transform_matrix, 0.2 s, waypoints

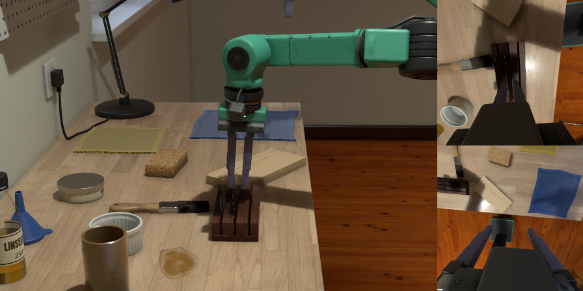R 524 -99 338, 0 0 -100, 0 -100 0, 80. L 619 252 78, 7 0 -100, -100 0 -7, 14. Camera 554 1473 546, 8 -95 -31, -100 -7 -2
right matrix: 1.000 -0.001 -0.001 0.524 -0.001 -1.000 -0.001 -0.099 -0.001 0.001 -1.000 0.338; gripper: 0.080
left matrix: 0.003 -0.997 0.072 0.619 -1.000 -0.003 0.003 0.252 -0.003 -0.072 -0.997 0.078; gripper: 0.014

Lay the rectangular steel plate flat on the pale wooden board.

right matrix: 1.000 -0.001 0.000 0.524 -0.001 -1.000 0.000 -0.099 0.000 0.000 -1.000 0.338
left matrix: 0.003 -0.997 0.072 0.615 -1.000 -0.003 0.003 0.251 -0.003 -0.072 -0.997 0.070
